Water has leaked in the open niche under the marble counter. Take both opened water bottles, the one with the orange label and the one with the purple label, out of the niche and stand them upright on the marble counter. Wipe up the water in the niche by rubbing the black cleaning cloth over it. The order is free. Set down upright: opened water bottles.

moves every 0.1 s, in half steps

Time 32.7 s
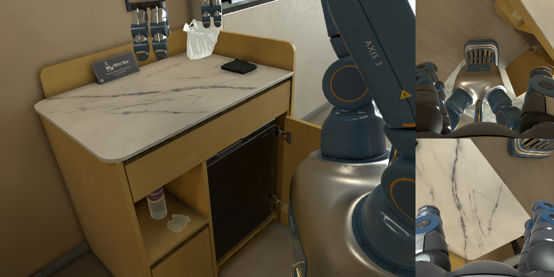C530 R498546502500600500498500400114t500428616i515570617m485570617e569498459 L475535400500600500502500600115t500572616i515429617m485429617e543500358

R504502497 L506502497
R502504491502498502500t500505500i500494500m500494500 L507498493
R500514480503496506500t500511500i500488500m500488500 L507498482
R498524458509490513500t500511500i500489500m500489500 L507490460
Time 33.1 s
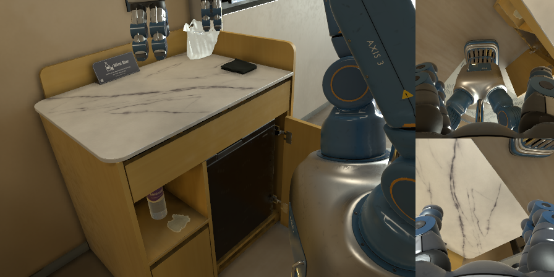C530 R498548499497600502501502400105t500435617i515562618m485562618e571497459 L475534397501600500502500600115t500572616i515429617m485429617e543500357

R494538436516484517500t500510499i500490499m500490499 L505482440
R491546422520482521500t500503500i500500499m500500499 L506476426
R488550417522480520500t500508501i500494501m500494501 L505476420500500502500
R490552416524480518500t500503500i500497500m500497500 L505476420
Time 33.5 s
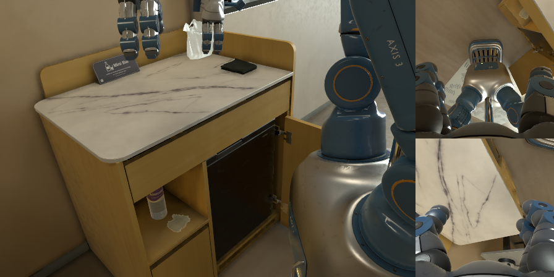C530 R495558483482597516513518403091t500443617i515557618m485557618e584495453 L474528382500600501502499600115t500572616i515429617m485429617e546497348

R490552416526482517500t500505500i500495500m500495500 L506478424
R488550417529482515500t500512500i500490500m500490500 L507482440
R488550417531482510500t500500499i500500499m500500499 L504488458
R488550419532484508500t500507500i500494500m500494500 L504496479
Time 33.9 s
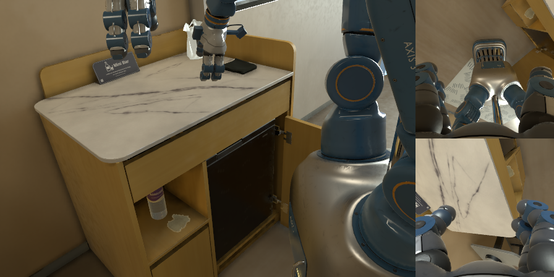C530 R492570464469589534523541412079t500449617i515551618m485551618e588494451 L474524370500600501502499600115t500572616i515429617m485429617e548496341

R489550421532486506500t500495499i500504499m500504499 L507500493
R491550422533486502500i500503500m500503500
R489548425535488499500
R488550427534488497500
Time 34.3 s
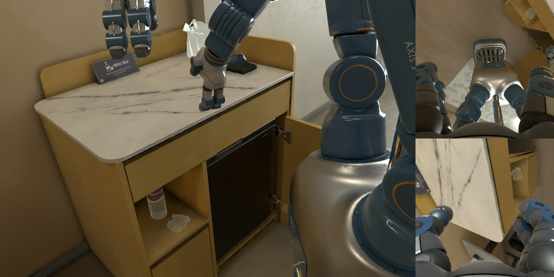C530 R489579450465579550531560426084t500446616i515553618m485553618e573495452 L474524370500600500502500600115t500572616i515429617m485429617e548495341

R489552431534488496500
R490554437533488494500
R491556443531486492500
R492558451530484488500
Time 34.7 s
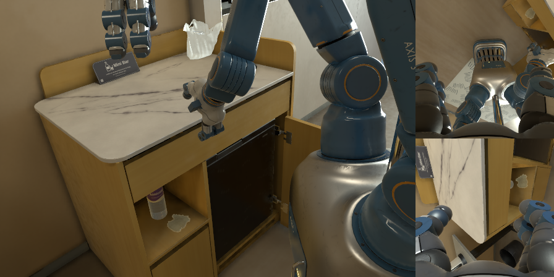C530 R486591436462566565540574447085t500445616i515553618m485553618e544501447 L474524370500600500502500600115t500572616i515429617m485429617e548495341

R496560456530484484500
R497564462529484482500
R497566466527484483500
R497566474525482483500
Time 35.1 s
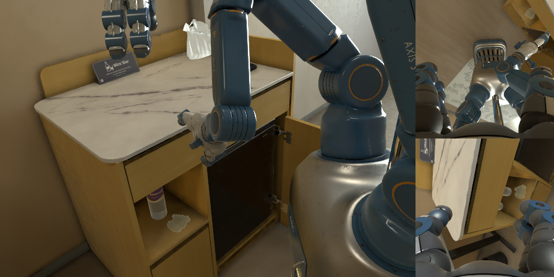C530 R485604428461556574555578470086t500445616i515553618m485553618e523513435 L474524370500600500502500600115t500572616i515429617m485429617e548495341

R498568480525480481500e422582456
R499570484524480479500e431582460
R502570489522480479500e442580462
R500570492522478479500e450578465
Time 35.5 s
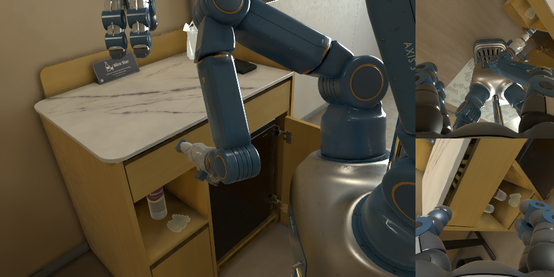C530 R484619425458548577569572493086t500445616i515553618m485553618e509527425 L474524370500600500502500600115t500572616i515429617m485429617e548496341

R499570496522478479500e455578468
R498572498521480480500e462578471
R498572498521480480500e468578472
R496572501522480479500e472580473
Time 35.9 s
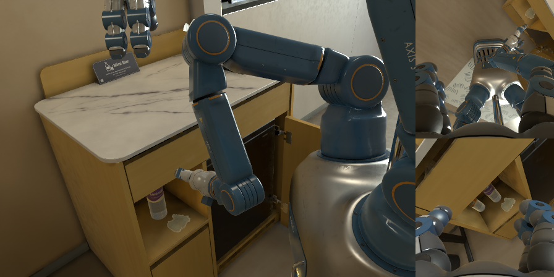C530 R482636424452541577580557519086t500445616i515553618m485553618e502543417 L474524370500600500502500600115t500572616i515429617m485429617e548495341

R493570503522480479500
R491570504522480479500
R489572506522480479500
R487572509523480481500
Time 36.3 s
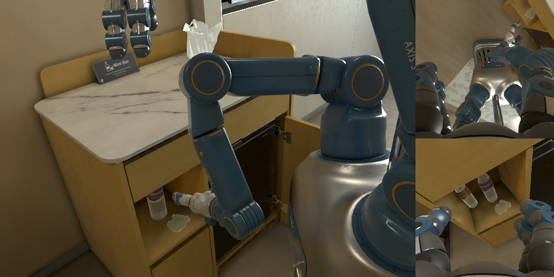C530 R479652426446535577583539540086t500445616i515553618m485553618e498558410 L474524370500600500502500600115t500572616i515429617m485429617e548495341

R484572511523480481500e493582485
R482572512524480479500e496580489
R480572514524480479500e500576490
R478572514523480481500e504578489
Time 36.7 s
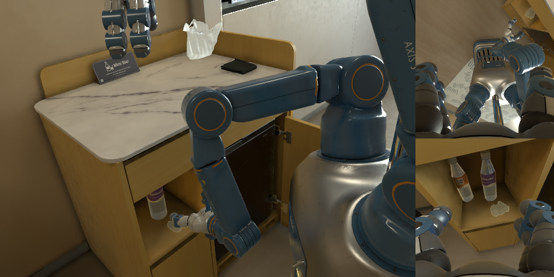C530 R475666428440530574580520556086t500445616i515553618m485553618e498574406 L474524370500600500502500600115t500572616i515429617m485429617e548495341

R479572516523482481500e507582495
R482560514519484484500
R488544511514488489500
R495526505509494494500
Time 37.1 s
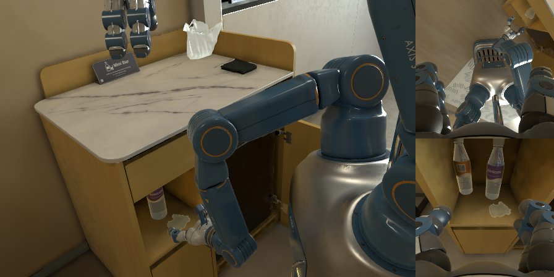C530 R470679432435526571574501567086t500445616i515553618m485553618e500587404 L474524370500600500502500600115t500572616i515429617m485429617e548495341

R500510502504498497500
hold
hold
hold
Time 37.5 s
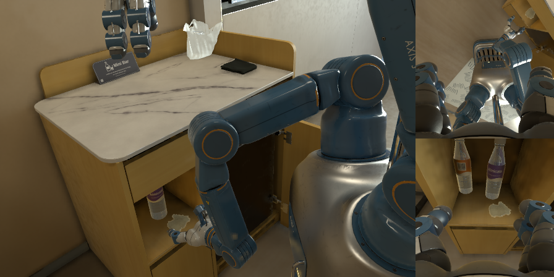C530 R470680432435526571574500568086t500445616i515553618m485553618e500589404 L474524370500600500502500600115t500572616i515429617m485429617e548495341

hold
R504500499 L508504498
R506500501
hold
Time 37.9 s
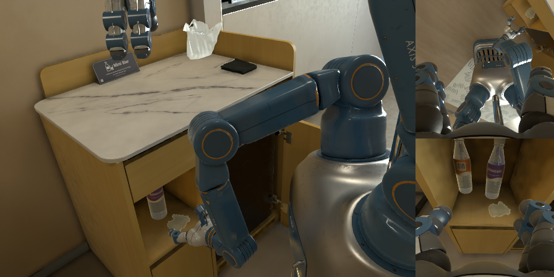C530 R470680432435526571574500568086t500445616i515553618m485553618e500589404 L474524370500600500502500600115t500572616i515429617m485429617e549495340

L508502498
hold
Rt500501500
R499502504t500502500i500499500m500499500
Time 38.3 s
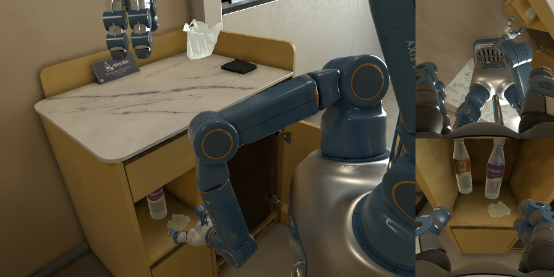C530 R470680432435526571574500568085t500445616i515553618m485553618e500589404 L475524370500600500502500600115t500572616i515429617m485429617e549495340

R494504513502500502500t500506500i500496500m500496500
R486508531505500505500t500502500i500499500m500499500
R477514547508498509500t500506500i500495500m500495500
R469518561510498510500t500499500i500499500m500499500 L506502499
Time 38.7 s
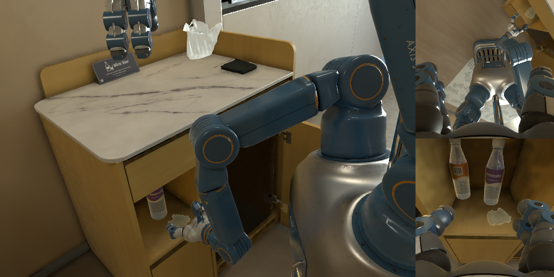C530 R466682440433520572573500568078t500450616i515551618m485551618e500592406 L475524370500600500502500600115t500572616i515429617m485429617e549495340

R467518570512498510500e505554538
R465518570512498510500t500497500i500501500m500501500e508558543
R463520572512498510500
R464518568510498510500
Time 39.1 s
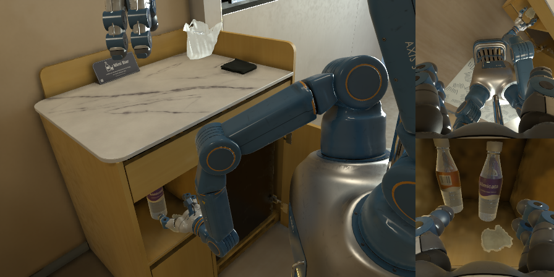C530 R457686456431508572572499569080t500448616i515551618m485551618e501602413 L475524370500600500502500600115t500572616i515429617m485429617e549495340

R469516563510498510500
R477512549508498509500
R486508533505498505500
R493504518
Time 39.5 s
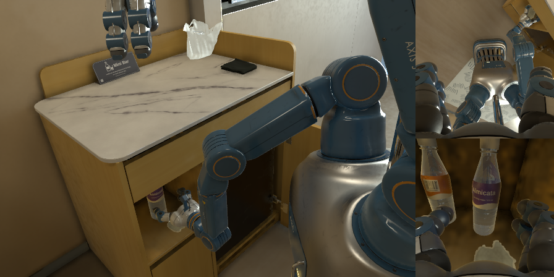C530 R452689466430500571571500570081t500447616i515551618m485551618e504611419 L475524370500600500502500600115t500572616i515429617m485429617e549495340

hold
hold
R502498502
R496498509
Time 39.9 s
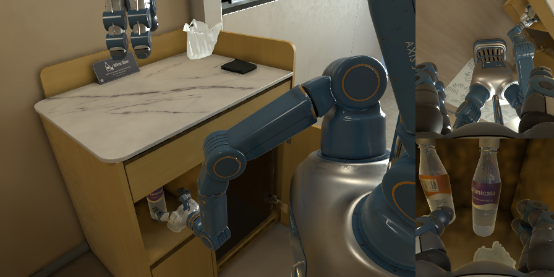C530 R452689466430501571571500570081t500447616i515551618m485551618e505611420 L475524370500600500502500600115t500572616i515429617m485429617e549495340

R486500521
R472500534
R464500544
R462500546
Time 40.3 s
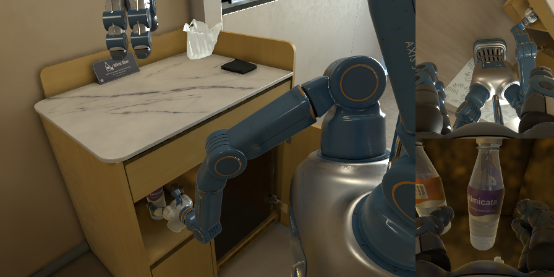C530 R445689473430500571571500570081t500447616i515551618m485551618e505613424 L475524370500600500502500600115t500572616i515429617m485429617e549495340

R467500541
R475498529500500500500
R483498520
R494498511
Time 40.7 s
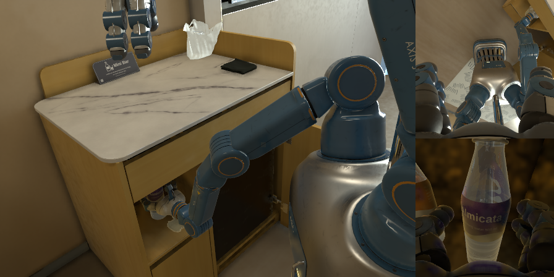C530 R438690480430500571571500570081t500447616i515551618m485551618e508617429 L475524370500600500502500600115t500572616i515429617m485429617e549495340

R503496504
hold
hold
hold
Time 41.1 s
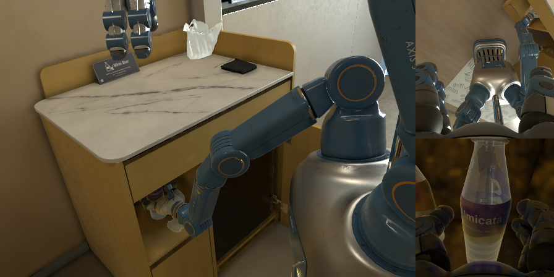C530 R438690481430500571571500570081t500447616i515551618m485551618e508617430 L475524370500600500502500600115t500572616i515429617m485429617e549495340

hold
hold
R504496499
hold
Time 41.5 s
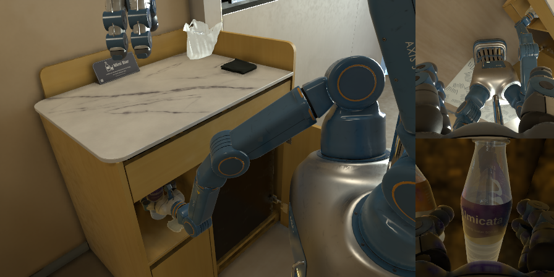C530 R438690481430500571571500570081t500447616i515551618m485551618e508617430 L475524370500600500502500600115t500572616i515429617m485429617e549495340

hold
hold
Rt500505500i500495500m500495500
hold
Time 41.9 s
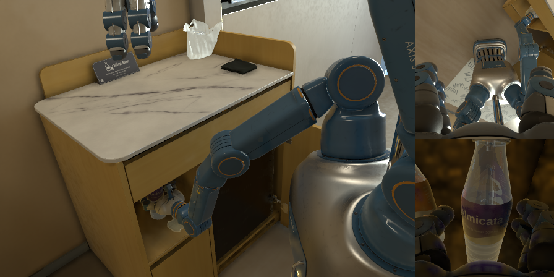C530 R438690481430500571571500570080t500448616i515550618m485550618e508618430 L475524370500600500502500600115t500572616i515429617m485429617e549495340

Rt500505500
Rt500505500i500495500m500495500
Rt500505500i500495500m500495500
Rt500505500i500495500m500495500
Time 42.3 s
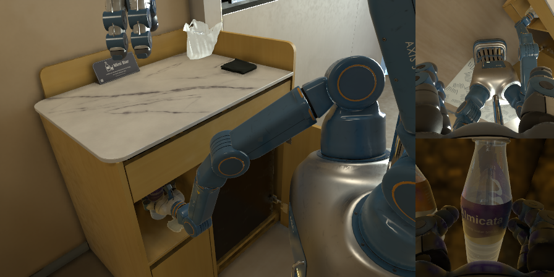C530 R438690481430500571571500570067t500455616i515544618m485544618e508618430 L475524370500600500502500600115t500572616i515429617m485429617e549495340

Rt500505500i500495500m500495500
Rt500505500i500495500m500495500
Rt500505500i500495500m500495500
Rt500505500i500495500m500495500
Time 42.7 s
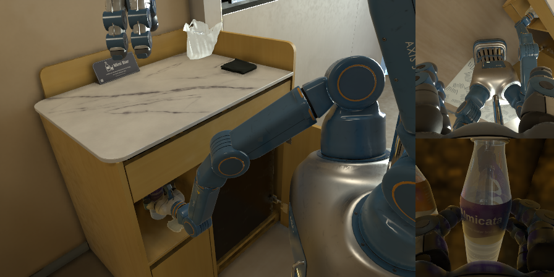C530 R438690481430500571571500570058t500459616i515540618m485540618e508618430 L475524370500600500502500600115t500572616i515429617m485429617e549495340

Rt500503500i500499500m500499500
Rt500504499i500497499m500497499
Rt500508498i500493498m500493498
Rt500512497i500490498m500490498
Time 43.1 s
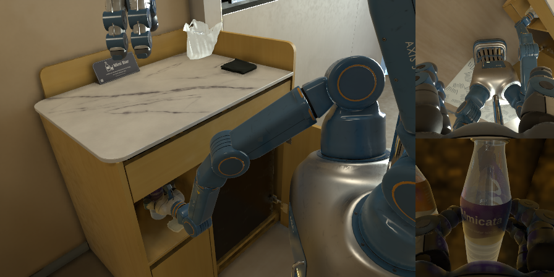C530 R438690481430500571571500570054t500461616i515538617m485538617e508618430 L475524370500600500502500600115t500572616i515429617m485429617e549495340

Rt500511497
Rt500511497i500489498m500489498
Rt500511497
hold
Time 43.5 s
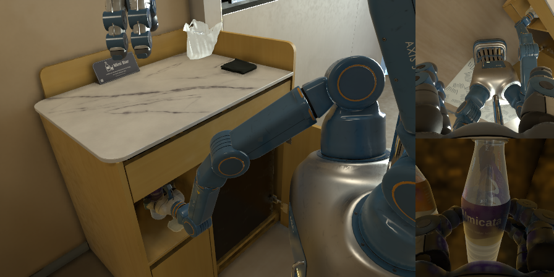C530 R438690481430500571571500570051t500463615i515536617m485536617e508618430 L475524370500600500502500600115t500572616i515429617m485429617e549495340

hold
R513488491
R521482484
R534480465e491488487
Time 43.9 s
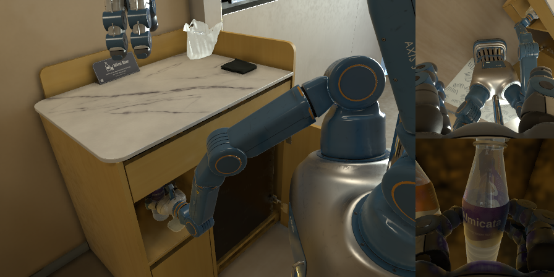C530 R440688478430501571571500570050t500464615i515536617m484536617e506615428 L474524370500600500502500600115t500572616i515429617m485429617e549495340

R553486449
R563490437
R568494432
R572498429
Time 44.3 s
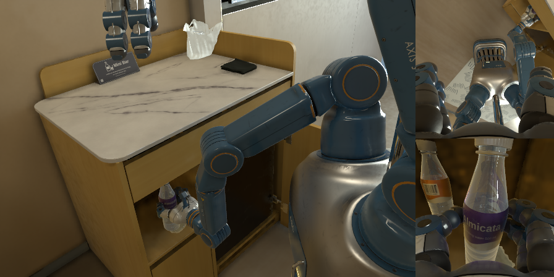C530 R454687464430501571571500570049t500464615i515536617m484536617e503609420 L474524370500600500502500600115t500572616i515429617m485429617e549495340

R574498429500504502500
R572498429500508502500e510510466
R570494429502512502500e510510469
R562484431502518500500e506500468
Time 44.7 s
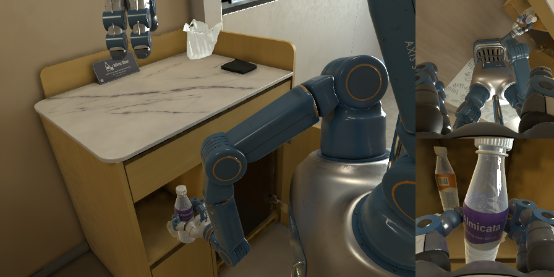C530 R468686449434500575575500566049t500464615i515536617m484536617e504607411 L474524370500600500502500600115t500572616i515429617m485429617e549495340

R551468435500522500500m503491498e498484470
R525438448500522502500e488454478
R501410461500520502500
R484396470502516502500e483410473
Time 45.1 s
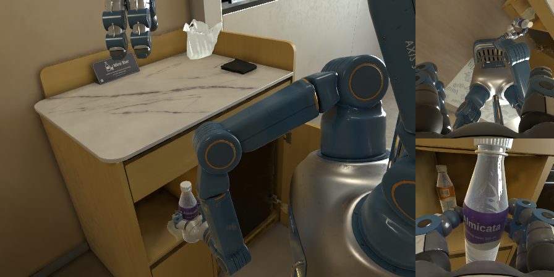C530 R472671438446501584584500554049t500464615i515535617m484536617e501596405 L474524370500600500502500600115t500572616i515429617m485429617e549495340

R479394474502514500500e488412472
R477392474500516500500e495410474
R477392476500516502500e501412475
R479394476500514502500
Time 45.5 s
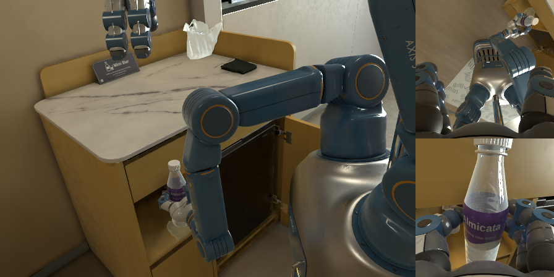C530 R467650434454501589589500546049t500464615i516535617m484536617e500573398 L474524370500600500502500600115t500572616i515429617m485429617e549495340

R479394476500514500500
R482394479500512500500
R484392483502510502500e514434499
R487392484502510502500e521436492
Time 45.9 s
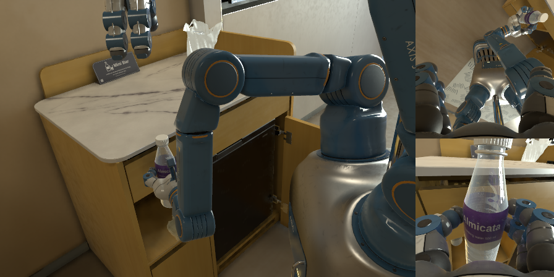C530 R462624429463500593593500537049t500464615i516535617m484536617e503552398 L474525370500600500502500600115t500572616i515429617m485429617e549495340

R489392486500508500500e522436500
R494390489500506500500
R497390494
R500390498502502502500
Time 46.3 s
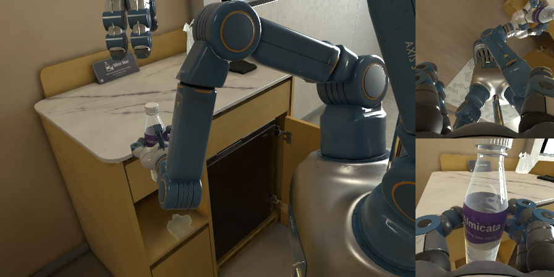C530 R460603427466501594594500534049t500464615i516535617m484536617e511533399 L474524370500600500502500600115t500572616i515429617m485429617e549495340

R502392500i498492498
R495400505500496500500
R483414516500490500500
R460444536500482502500
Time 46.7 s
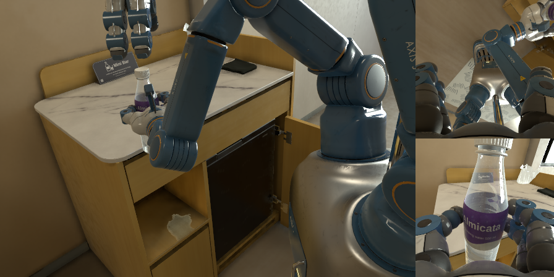C530 R458581429463501593593500537049t500464615i515535617m484536617e520518406 L475524370500600500502500600115t500572616i515429617m485429617e549495340

R437476555502472502500
R425498565502466500500
R422508568500464500500e467524551
R420510569500464500500
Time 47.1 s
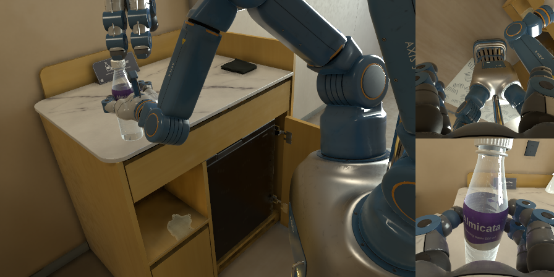C530 R440579444441500580580500559049t500464615i515535617m484535617e520515416 L475524370500600500502500600115t500572616i515429617m485429617e549495340

R422512568500464500500
R434520558500468500500
R451530544500476500500
R474532523500486500500m504491498
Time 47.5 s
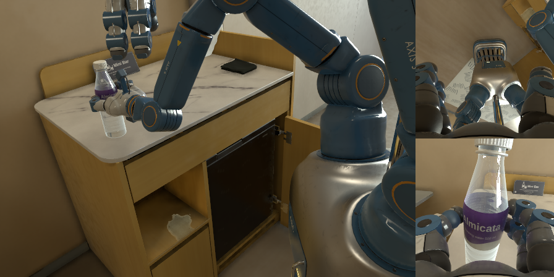C530 R426584456426500567567499574049t500464615i515535617m484535617e517518425 L474524370500600500502500600115t500572616i515429617m485429617e549495340

R491528508
R502518500498498500500
R504516501
Ri496492498m500491498
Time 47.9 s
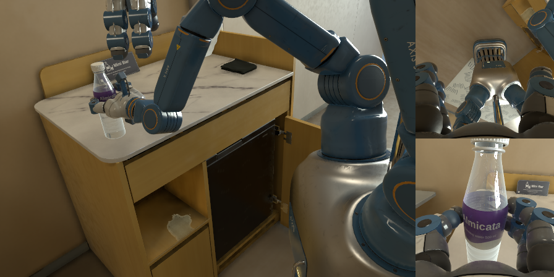C530 R425585456424499566566501576049t500464615i518535617m487536617e515520426 L475524370500600500502500600115t500572616i515429617m485429617e549495340

hold
R504516501t500508498i498494498m500493498
Rt500503500i499498500m500498500
Rt500499500i500501500m500501500
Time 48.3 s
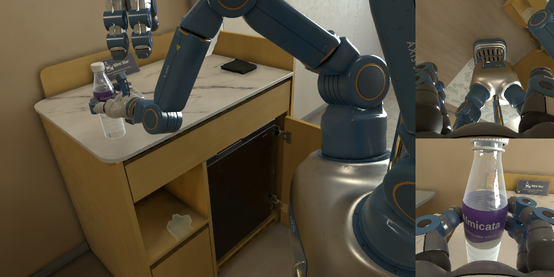C530 R425585455424499566566501576050t500463615i519535617m487536617e515520426 L475524370500600500502500600115t500572616i515429617m485429617e549495340

Rt500499500i499502500m500501500
Rt500499500i499502500m499502500
Rt500499500i499502500m499502500
Rt500495500i498506500m499506500
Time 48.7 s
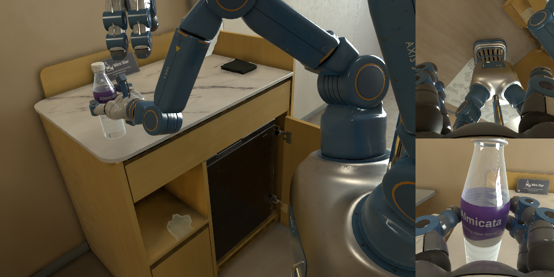C530 R425586456425500566566500575055t500460616i519538617m487538617e515520426 L475524370500600500502500600115t500572616i515429617m485429617e549495340

Rt500488500i497513500m498512500
Rt500481499i497517500m498515500
Ri498513500
Rt500492500i499507500
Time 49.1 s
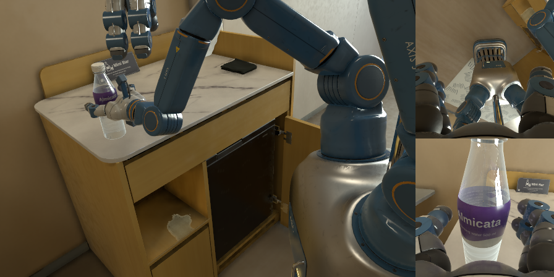C530 R425586456425500566566500575083t500446615i516551618m485550618e515520426 L475524370500600500502500600115t500572616i515429617m485429617e549495340

Rt500499501
Rt500502501
hold
hold
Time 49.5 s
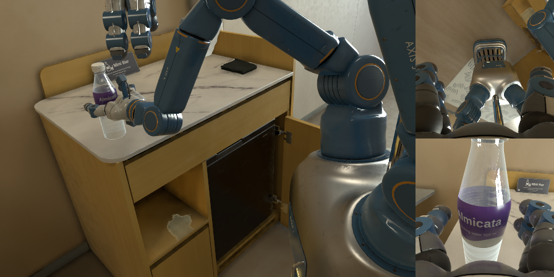C530 R425587456425501566566500575086t500444616i515554618m485554617e515520426 L475524370500600500502500600115t500572616i515429617m485429617e549495340

hold
hold
hold
hold
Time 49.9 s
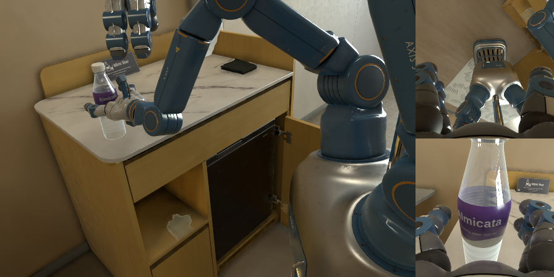C530 R425587456425501566566500575086t500445616i515554618m485554617e515520426 L475524370500600500502500600115t500572616i515429617m485429617e549495340

R517498491t500504500i500495500m500495500
R528496478
R545494461t500504500m500495500
R561496447500498500500t500504500i500496500m500496500
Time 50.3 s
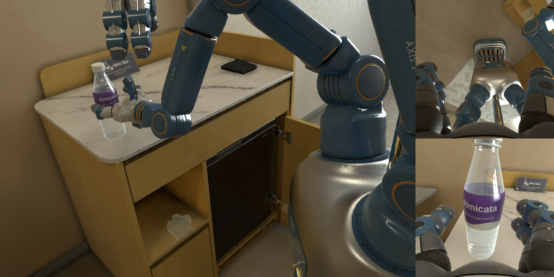C530 R432586450424501565565500576078t500448616i515549618m485549617e517518424 L474524370500600500502500600115t500572616i515429617m485429617e549495340

R571502437497494496500t500501500i500499500m500499500
R574510431494490491500t500505500i500496500m500495500e509492484
R575520424489484486500t500501500i500499500m500499500e510490490
R575530422489480484500t500505500i500496500m500495500e508492490
